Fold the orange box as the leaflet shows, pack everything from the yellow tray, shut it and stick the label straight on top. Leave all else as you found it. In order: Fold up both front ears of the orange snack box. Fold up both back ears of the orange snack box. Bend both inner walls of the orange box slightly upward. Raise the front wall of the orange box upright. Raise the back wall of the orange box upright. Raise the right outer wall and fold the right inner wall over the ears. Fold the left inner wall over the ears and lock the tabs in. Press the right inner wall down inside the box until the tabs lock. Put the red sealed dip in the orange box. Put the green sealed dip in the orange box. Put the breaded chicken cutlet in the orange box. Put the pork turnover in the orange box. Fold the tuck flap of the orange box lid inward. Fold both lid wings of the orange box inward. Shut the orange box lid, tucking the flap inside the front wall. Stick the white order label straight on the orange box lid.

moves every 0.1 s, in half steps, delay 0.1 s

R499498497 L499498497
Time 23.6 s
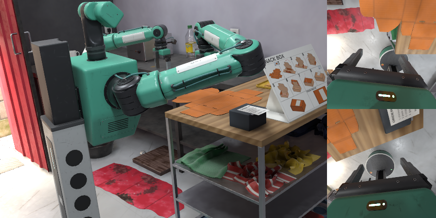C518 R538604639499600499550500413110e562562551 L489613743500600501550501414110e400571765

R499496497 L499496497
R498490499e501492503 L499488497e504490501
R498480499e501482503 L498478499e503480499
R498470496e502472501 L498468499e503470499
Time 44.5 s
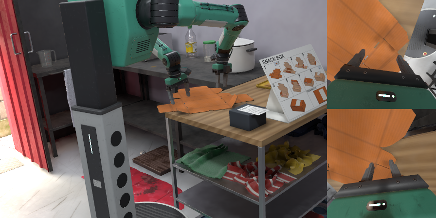C518 R566647760490599492578513562045e575544684 L509645717512599505422513439096e449551778

hold
hold
L499500497
hold
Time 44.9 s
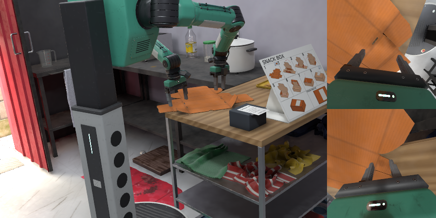C518 R564649763493600494578510562045e573545687 L506648719508600505422510438096e448552779

hold
R499500497
hold
L499500497
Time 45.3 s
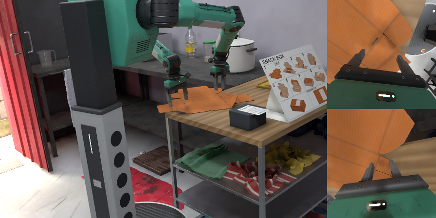C518 R564650763493600494578510562045e573545687 L506648719508600505422510438096e448552779

hold
hold
hold
R505494472495510504500 L522500507498500503500
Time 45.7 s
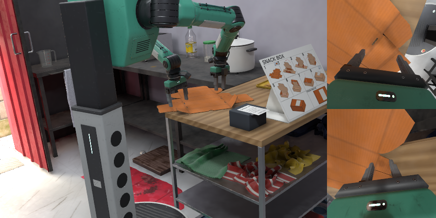C518 R565650763493600494578510562045e573545687 L507648719508600505422510438096e448552779

R513490444489522509500 L547502512497500505500e527492485
R522488428485528512500 L569502515496500507500e538496475
R524488422482528512500 L577504518494500508500
R522488421482530512500 L568510517496500507500
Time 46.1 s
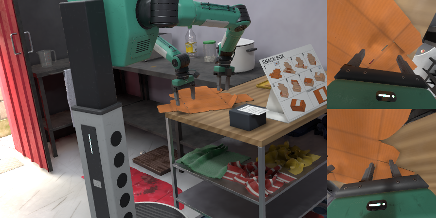C518 R568648751485598487586520547045e578544680 L518649722503600502421504438096e453551776

R521486422482530512500 L553516514497500505500
R519486421482530512500e527494453 L530520508
R519488421482528512500e524492453 L509522504
R515490421483522510500 L497522501
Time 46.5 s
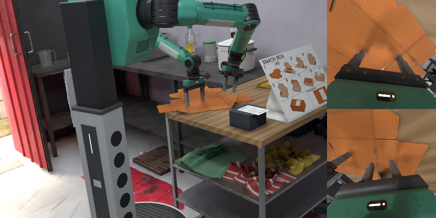C518 R574645732471593478592534521045e587542666 L528654725499600500421500438096e459555769

R510494420486512510500 L497520501
R509500422487504508500 L497514501
R505506421487498508500
R493504435488496511500
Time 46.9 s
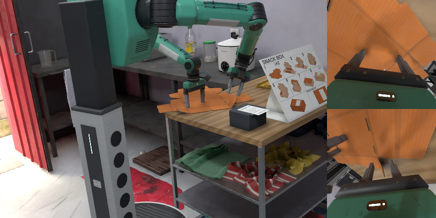C518 R576645717464589472591541513045e591542658 L528655725500600501421501438095e459556769

R479496452491496511500e506500484
R463484473494498508500e505490489
R450474488498500506500e505488489
R437478494498500513500e501498498
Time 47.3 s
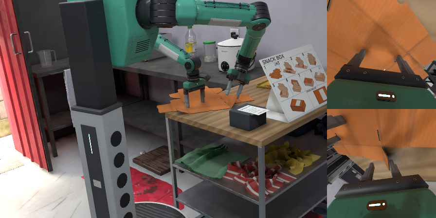C518 R571643708459585466587547512045e593541652 L528655725500600501421501438095e459556769

R431490492498500521500
R438508492497500527500
R453518495495500528500
R467524495496500524500
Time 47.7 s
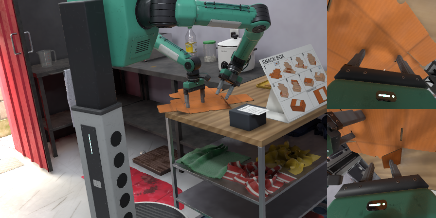C518 R558643706446576465579561511045e593543651 L528655725500600501421501438095e459556769

R479524496498500518500
R487522498499500512500
R493516500500500507500
hold
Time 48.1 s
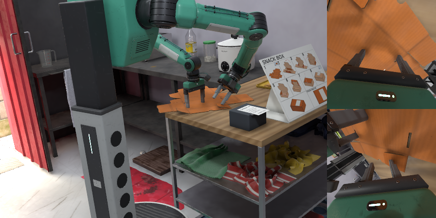C518 R554648705437569464571570510045e591551652 L528655725500600501421501438095e459556769

R500494500498500499500
R504476501500500493500
R511462502502500487500e513460492
R519468503504500476500e513454494
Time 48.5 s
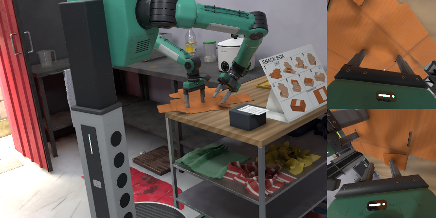C518 R555645705439570464573568510045e591550652 L528655725500600501421501438095e459556769

R527484503504500469500e509460501
R531496504505500465500e506464502
R531502504506500463500e505464503
R528508502511502466500e506468499
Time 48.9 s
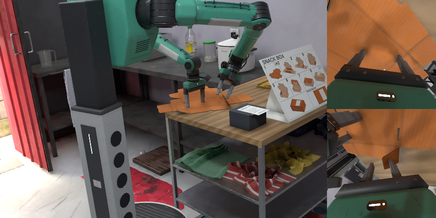C518 R561642706458584466587549512045e594541651 L528655725500600501421501438095e459556769

R527512503517504468500e506478492
R524516504518504469500
R522518503518504469500e505496482
R522520503518504469500e504508479
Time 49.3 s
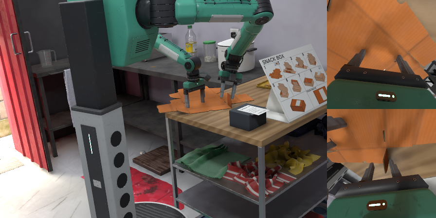C518 R567646707479595478596525514045e595535649 L528655725500600501421501438095e459556769

R521518502517504471500e504514476
R512510503512502482500e502512487
hold
hold
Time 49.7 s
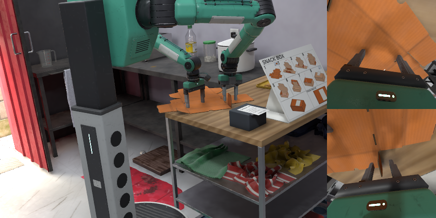C518 R570649707495599489599507514045e596537644 L528655725500600501421501438095e459556769

hold
hold
R496498499499500497460
R494498501501500496460 L497508501
R494500501501500496460 L497484498
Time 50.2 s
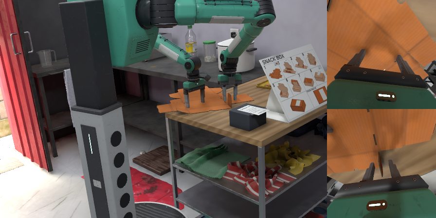C518 R570649708496599489599505514020e596537644 L528655725500600501421501438095e459556769

R494500501501500496480 L497456493498500499500
R496498499 L501450477497500493500e501472510
L503464456496500488500
L505478443494500484500
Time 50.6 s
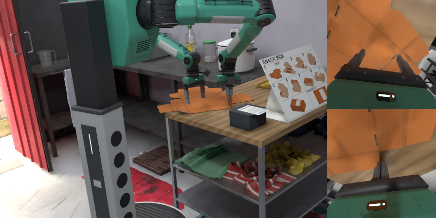C518 R570649708498599489599503514002e596536645 L529648722503600499421502438096e459552771

R498498499500498500500 L507486440494500484500
R504498508500488500500 L507488440494500484500
R512498515500476500500 L507488440492500483500
R515498517498470499500 L507490440492500483500
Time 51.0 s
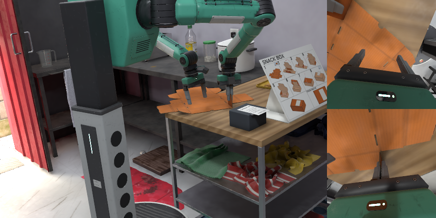C518 R570649709498599489598504520002e596536645 L531645709516599495422509438096e460553770

R515498520498468499500 L504490440494500484500
R515498520500470500500 L505488438495500482500e510514485
R515498517501470498500 L507488440495500482500
R515498517501470498500 L507488440494500484500
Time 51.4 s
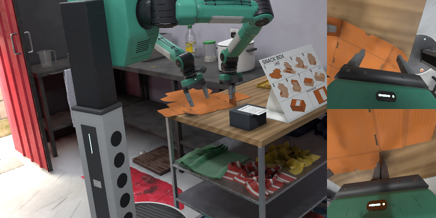C518 R574649713501599489591504542002e595536649 L533642696528595491424517437096e461557767

R517498518500470500500 L506490441494500484500
R514498519500470500500e493500524 L504498447494500484500
R514498519501472498500 L501506455496500485500
R508498510499482497500 L499516473499500490500
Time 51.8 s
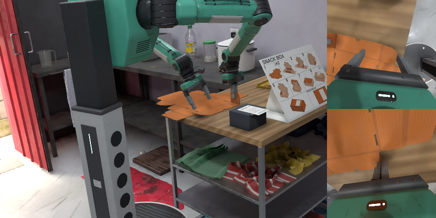C518 R578649717503599489578504562002e594536652 L535642684539591487426523436096e463562763

R501498503 L498526489502500494500
L498530496502500497500
R498498499500500500500 L498528499502500497500
L497516501
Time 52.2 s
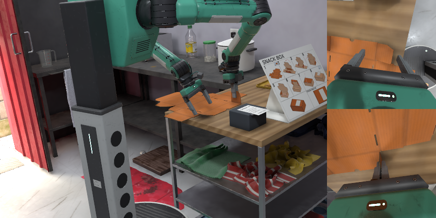C518 R579649718504599490575504566002e594536653 L535647681543589488427527437096e462568760

L496504499
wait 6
L497498501
hold
hold
hold
L506498506
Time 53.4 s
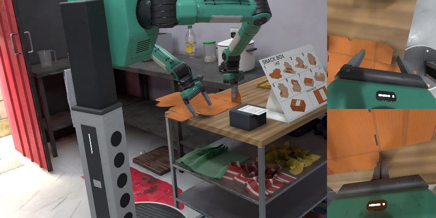C518 R579649718504599490575504566002e594536653 L535649681544589489428528437096e461570760

L514498512e507488500
L515494513504500493500e507488500
L512486511509500489500
L511474509514500483500
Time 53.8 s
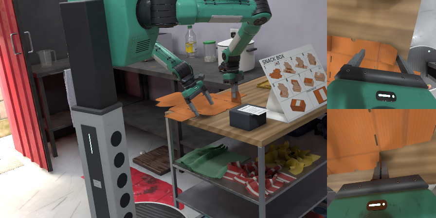C518 R579649718504599489575504566002e594536653 L538648683545589490428530437096e462568760

L513468513516500480500
L518466519514500483500
L525466524509500489500
L537468532508500491500
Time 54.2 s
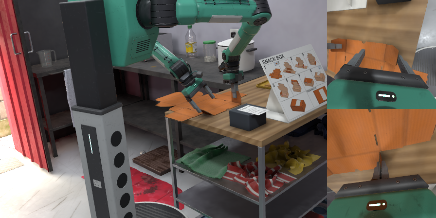C518 R579649718505599490575503566002e594536653 L541642686555583499432544441096e463566760

L545474537509500489500
L547486541514500483500e507490500
L544502539517500478500e503504495
L532514528517500478500
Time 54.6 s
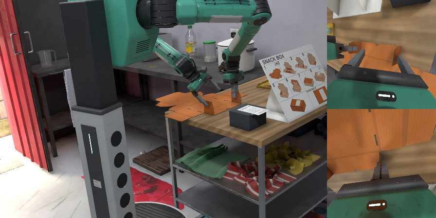C518 R579649718504599490575504566002e594536653 L550637694562578505436554445096e464563761

L518522517516500480500
L509524508513500485500
L504522505508500491500
L501512503503500495500
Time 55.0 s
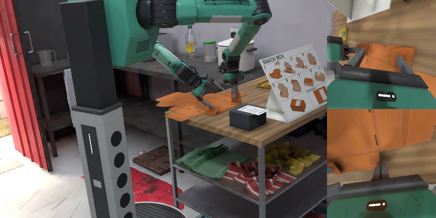C518 R579649718504599490575504566002e594536653 L555642698572568513445569452096e464568759

L497502501
L496488499499500502500
L492470497496500507500
L490450493489500512500e509456518
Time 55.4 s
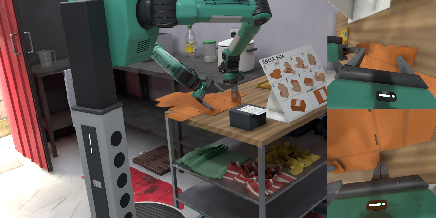C518 R579649718504599490575504566002e594536653 L556642699573567514446570453096e463569758

L485442490484500520500e512442522
L481448485479500524500e510446521
L478462483479500524500
L485478487487500515500
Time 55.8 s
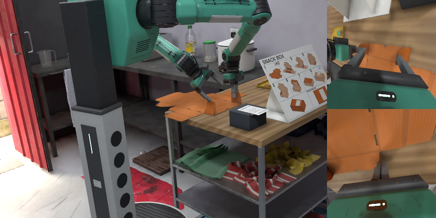C518 R579649718504599490575504566002e594536653 L553632697564577506437556446096e465559763

L492490494
hold
hold
L498498499
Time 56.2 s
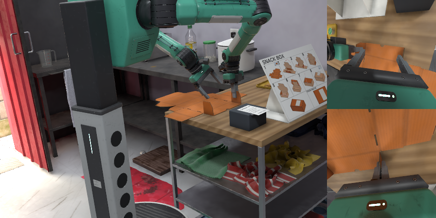C518 R579649718504599490575504566002e594536653 L551629695558581501434548443096e465556764

hold
R497498501500500500540 L497498501
R497498501500500500540 L478500514501498506500
R498498499500500500536 L452502535501494513500
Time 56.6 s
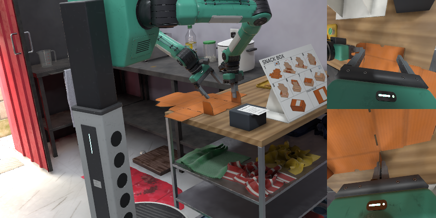C518 R579649718504599490575504566010e594536653 L551629695558581501434548443096e465556764

L427508548501492520500
R496496499 L407518549501492527500e468476537
R482490517502500501500 L394528542502492533500
R466484537503500502500 L392534536501492534500
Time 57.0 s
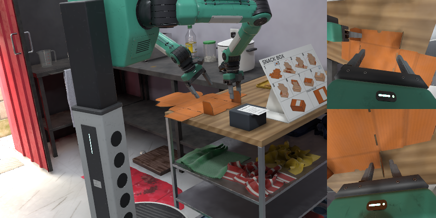C518 R579649718504599489575504566046e594536653 L537631704546589504430539440096e459552771

R454482561503500502500 L393540534500494536500
R451484580502500504500e474506564 L395544535500494536500
R454488594501500506500e464514579 L413552536500494532500
R460492599500500507500e456524584 L436562534500496524500
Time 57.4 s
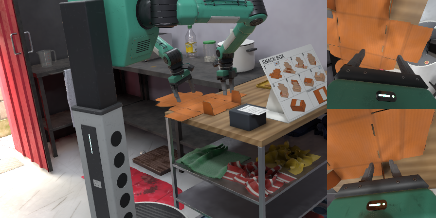C518 R570646730502600491575504566046e590537662 L514640711522597506426520436096e451551777

R464500596497500508500 L459556528501498517500
R464504596497500508500 L476542518501500510500
R463516584503500507500 L490532508501500506500
R465532566507500504500 L498526503
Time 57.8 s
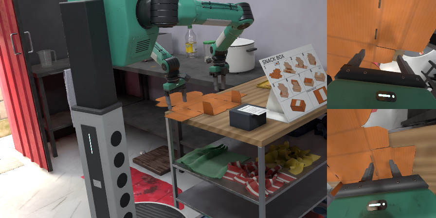C518 R561646755495599490575511566046e577545682 L504653718507600506425510435096e448556777

R477538542506500502500 L500516500
R486532522506502502500
R493528507e483520510
R494524501
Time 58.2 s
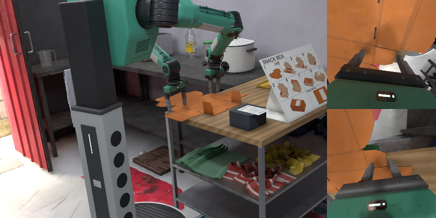C518 R556654763492599494575510566046e570552687 L504655718506600506425508434096e448557777

R498514499
hold
hold
R491504492 L503502502e503498499
